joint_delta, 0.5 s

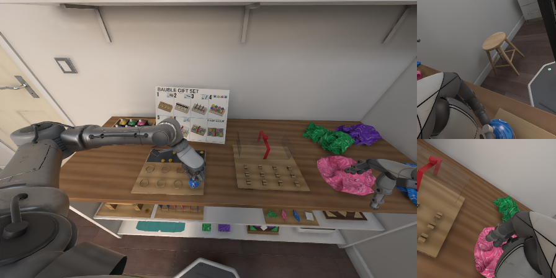R joints 52 108 -59 125 -106 45 -134, 477 -401 958, 0 0 -100, 100 0 0, 104, tips 9 -10 133, 25 112 135, 6 113 135, -11 113 131. L joints 50 67 -57 133 100 -61 -41, 433 156 858, 0 0 -100, 32 95 0, 3, tips 17 -36 123, 19 -63 124, 7 -47 80, -11 -43 71. Torso joints 668. Base. Head 14 42. Camera 135 19 1373, 72 18 -67, 24 -97 0

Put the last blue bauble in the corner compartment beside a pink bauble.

R500500500500500500500500t500500500i500500500r500500500 L517552543499547504539497t501490497i501509496m500500497r500500497 B500500500
